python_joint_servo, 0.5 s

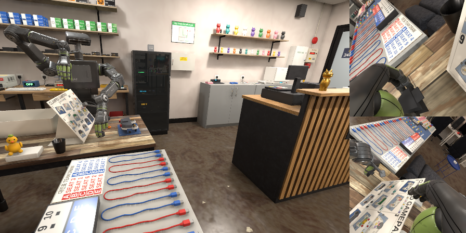R joints 142 24 -114 116 96 -69 88, 424 -45 1106, 0 0 -100, 100 0 0, 96, tips 15 -12 123, 21 106 124, 4 106 125, -13 107 122, -28 104 102. L joints 80 14 -105 47 72 -39 37, 693 112 788, 0 1 -100, -99 17 0, 37, tips 14 -20 125, 24 -73 126, 6 -70 126, -10 -43 56, -22 -42 51. Torso joints 380. Base. Camera 1747 137 1244, -86 40 -32, 41 91 4
right.servo_j([2.485, 0.420, -1.987, 2.020, 1.668, -1.196, 1.529])
right.gripper.move(0.096)
right.move_thumb(0.015, -0.012, 0.123)
right.move_index(0.021, 0.106, 0.124)
right.move_middle(0.004, 0.106, 0.125)
right.move_ring(-0.013, 0.107, 0.122)
right.move_little(-0.028, 0.104, 0.102)
left.servo_j([1.400, 0.246, -1.833, 0.814, 1.260, -0.674, 0.648])
left.gripper.move(0.037)
left.move_thumb(0.014, -0.020, 0.125)
left.move_index(0.024, -0.073, 0.126)
left.move_middle(0.006, -0.070, 0.126)
left.move_ring(-0.010, -0.043, 0.056)
left.move_little(-0.022, -0.042, 0.051)
torso.move(0.380)
base.move(0.000, 0.000, 0.000)

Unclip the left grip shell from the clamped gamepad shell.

right.servo_j([2.486, 0.421, -1.986, 2.018, 1.669, -1.197, 1.527])
left.servo_j([1.358, 0.197, -1.861, 0.725, 1.284, -0.620, 0.625])
left.gripper.move(0.022)
left.move_thumb(0.016, -0.031, 0.123)
left.move_index(0.023, -0.066, 0.124)
left.move_middle(0.006, -0.066, 0.124)
left.move_ring(-0.011, -0.042, 0.056)
left.move_little(-0.021, -0.041, 0.051)
